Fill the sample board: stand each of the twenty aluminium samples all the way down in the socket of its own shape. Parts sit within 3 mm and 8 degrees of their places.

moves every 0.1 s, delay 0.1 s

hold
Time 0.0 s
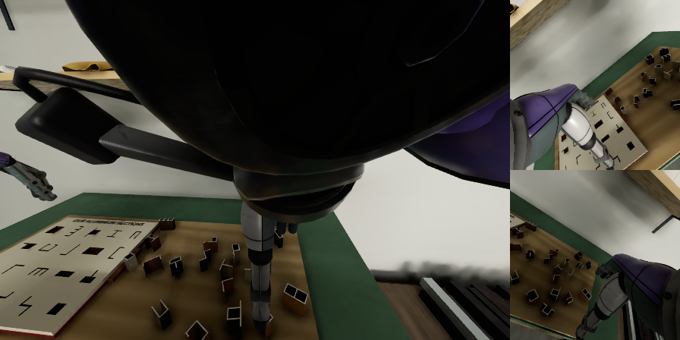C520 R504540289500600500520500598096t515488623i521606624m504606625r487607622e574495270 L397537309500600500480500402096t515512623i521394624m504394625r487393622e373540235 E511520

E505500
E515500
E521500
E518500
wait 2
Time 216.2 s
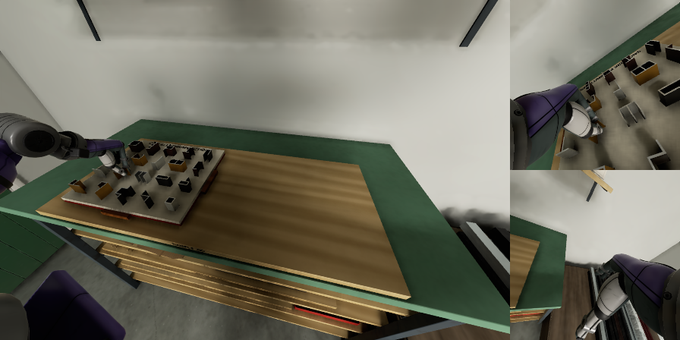C540 R605506249500600500567500574096t515488623i521606624m504606625r487607622e612510182 L399583352500600510489510401000t515463625i516447626m506456569r490459561e377545251 E527540

L500492500t500504499i499492498m500500504r500501504
L500483500t500501500i500497500m500500502r500501504
L500475500t500502500i500499500m500500502e500499504
L501467501498500500500t500508500i499494500m500500502e500497509
L501461501497500500500t500512500i499489500e501493517
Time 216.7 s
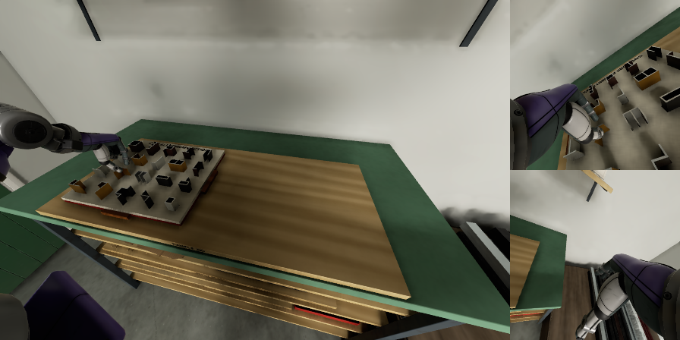C540 R605506249500600500567500574096t515488623i521606624m504606625r487607622e612510182 L399575351500600510489510401008t515469624i515437625m507457573r490460566e377544253 E527540

L501458501495500500500e501490520
L500459501494500500500
L500467501495500500500i500498500
L500478501496500500500
L499488500
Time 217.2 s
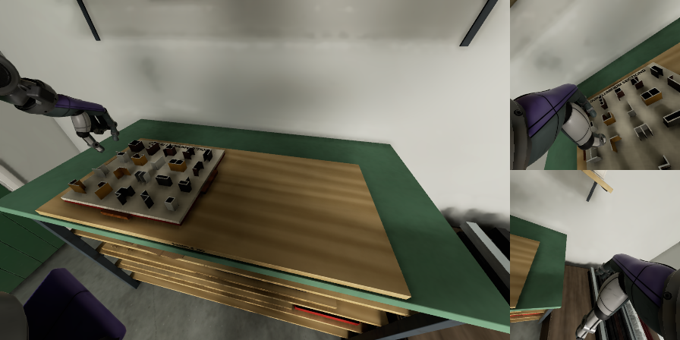C540 R605506249500600500567500574096t515488623i521606624m504606625r487607622e612510182 L399556352500600502489502401024t515480624i515426625m507456574r490460566e377539263 E527540

L500495500
hold
hold
hold
hold
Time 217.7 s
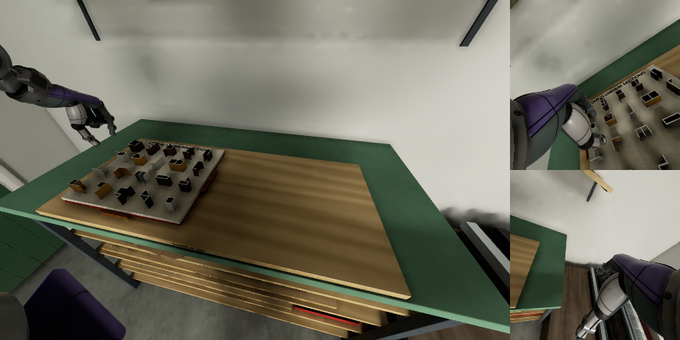C540 R605506249500600500567500574096t515488623i521606624m504606625r487607622e612510182 L399554352500600500489500401024t515480624i515426625m507456574r490460566e378538263 E527540

hold
hold
hold
hold
hold
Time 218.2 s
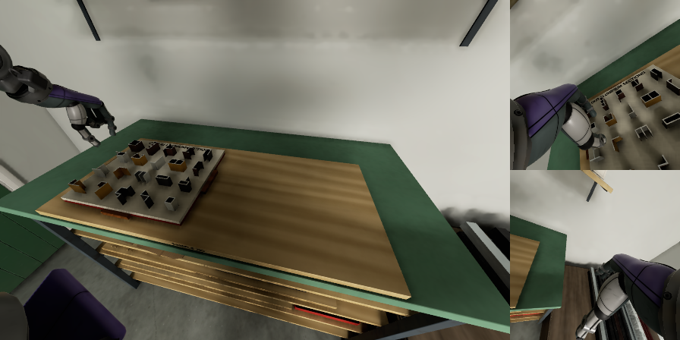C540 R605506249500600500567500574096t515488623i521606624m504606625r487607622e612510182 L399554352500600500489500401024t515480624i515426625m507456574r490460566e378538263 E527540

done
